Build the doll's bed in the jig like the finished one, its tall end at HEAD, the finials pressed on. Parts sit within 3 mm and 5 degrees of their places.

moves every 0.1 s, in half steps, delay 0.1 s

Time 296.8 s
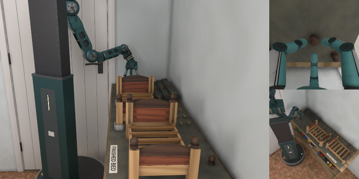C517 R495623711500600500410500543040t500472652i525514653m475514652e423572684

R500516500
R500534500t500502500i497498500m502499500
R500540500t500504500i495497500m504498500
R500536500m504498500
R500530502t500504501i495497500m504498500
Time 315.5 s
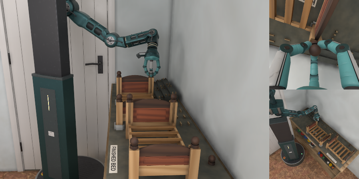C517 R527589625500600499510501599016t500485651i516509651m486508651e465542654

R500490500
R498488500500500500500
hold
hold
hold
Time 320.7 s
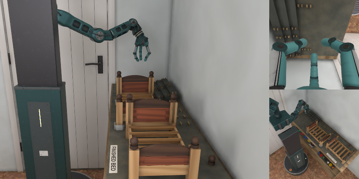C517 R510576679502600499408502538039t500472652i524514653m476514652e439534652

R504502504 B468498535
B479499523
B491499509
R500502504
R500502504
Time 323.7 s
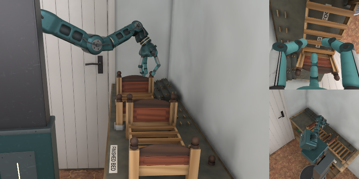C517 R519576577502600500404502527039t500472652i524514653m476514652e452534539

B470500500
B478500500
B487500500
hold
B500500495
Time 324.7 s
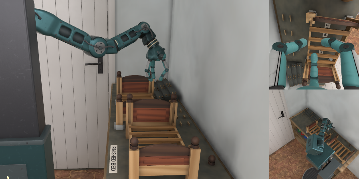C517 R528576553502600499405502532039t500472652i524514653m476514652e460534520

B500500440
B500500433
R500500500 B500500428
B500500424
B500500422
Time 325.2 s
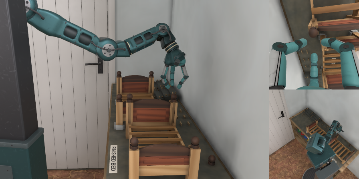C517 R548576518501600499416502554039t500472652i524514653m476514652e473534504

B499500420
B499500419
B500500421
B500500424
B500500428
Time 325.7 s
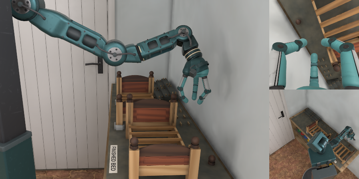C517 R560576471501600499436502577039t500472652i524514653m476514652e484534480

B500500432
B500500439
B500500447
B500500455
R500500504 B500500464
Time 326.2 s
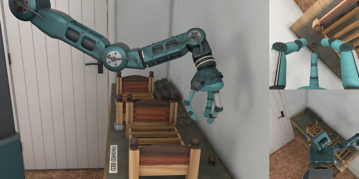C517 R558576432501600499457501590039t500472652i524514653m476514652e487534459

R500500504 B500500473
B500500484
R500500504 B500500493
hold
hold
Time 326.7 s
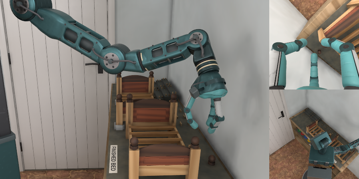C517 R556576418500600499465501594039t500472652i524514653m476514652e487534452

hold
hold
hold
R512502522498490498500
R525506550498476498500
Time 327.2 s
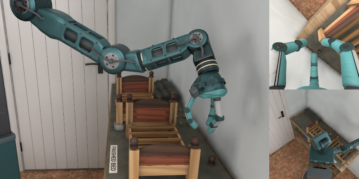C517 R556576419501600498464502593039t500472652i524514653m476514652e487534452

R539508577496464496500
R549510593494456494500
R556514603494450494500
R556518605494448494500
R554518601494450492500
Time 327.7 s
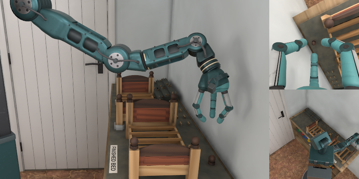C517 R568579442506600495432508573039t500472652i524514653m476514652e488536463

R552520595494452492500
R541522577496462494500
R529524554498474496500
R514516526500486498500
R504504508
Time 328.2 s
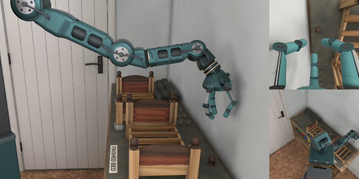C517 R579585463512599493411514544039t500472652i524514653m476514652e491532472

hold
hold
hold
hold
R500500498
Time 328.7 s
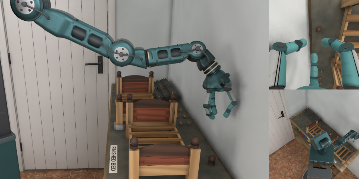C517 R579585463513599494411514544039t500472652i524514653m476514652e491532473

hold
R500500498
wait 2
R500500500
R500506500e500506500
R500518500e500518500
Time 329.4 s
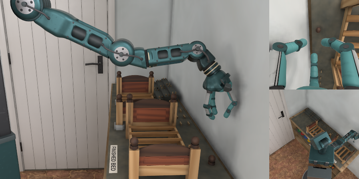C517 R580585462512599494411514544039t500472652i524514653m476514652e491532472

R500532500e500532500
R500542500e500540500
R500552500e500542500
R500550500e500540500
R500540500e500540500
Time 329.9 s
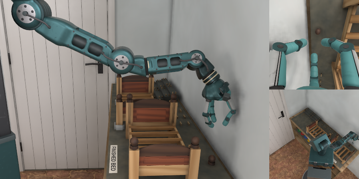C517 R580595462512599494411514544039t500472652i524514653m476514652e491540472

R500536500e500540500
R500538500e500540500
R500540502e500540500
R500540502e500542500
R500542500e500542500
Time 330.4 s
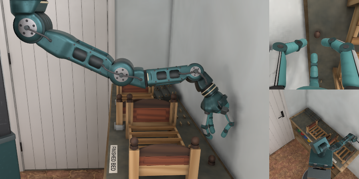C517 R580606462513599494411514544039t500472652i524514653m476514652e491551472

R500542500e500542500
R500542500e500542500
R500540500e500544500
R500540500e500544500
R500534500e500544500
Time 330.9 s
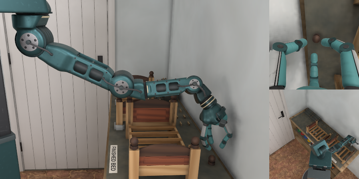C517 R580618462512599494411514544039t500472652i524514653m476514652e491563472

R500522500e500534500
R500510500
hold
hold
hold
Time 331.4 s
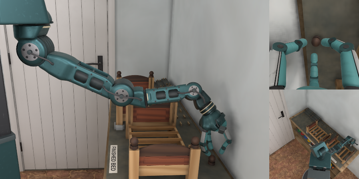C517 R580623462513599494411514544039t500472652i524514653m476514652e491570472

hold
R498520502
R498536502t500502500i497498500m502499500
R498542502t500504500i495497500m504498500
R500538502t500504500
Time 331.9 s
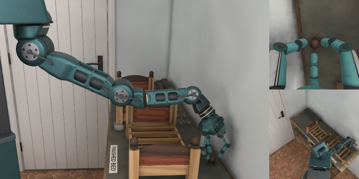C517 R579628463512599494411514544037t500473652i523513653m477514652e491570473

R500532502t500504500i495497500m504498500
R500522500t500504500i495497500m504498500
R500512500t500504500i495497500m504498500
Rt500504500i495497499m504498500
Rt500504500i499499499m504498500
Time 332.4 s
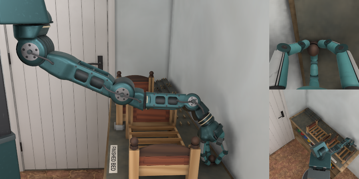C517 R579634463512599494411514544023t500479652i516509653m482510652e491568473

Rt500504498i493496496m505497497
R500500500t500511494i483490490m515491491
Rt500513493i480489489m519489489
Ri483490490
hold
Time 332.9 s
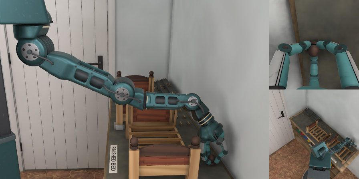C517 R579634463512599494411514544017t500483651i513508651m484509652e491568473

R500496500
R500480500
R498456502
R492426512
R486402526
R477394542500498502500t500512494i482490490m519489489
